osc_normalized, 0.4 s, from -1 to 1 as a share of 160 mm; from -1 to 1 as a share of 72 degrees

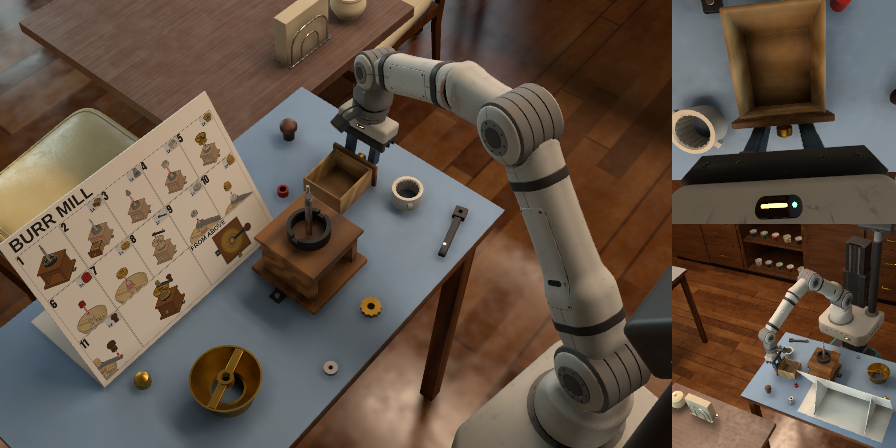R 661 -40 17, -3 17 -98, 98 19 0, 40. Camera -115 705 1245, 45 -40 -80, -65 -76 1

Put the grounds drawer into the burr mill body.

[0.001, 0.000, -0.003, 0.000, 0.000, 0.000, 0.83]
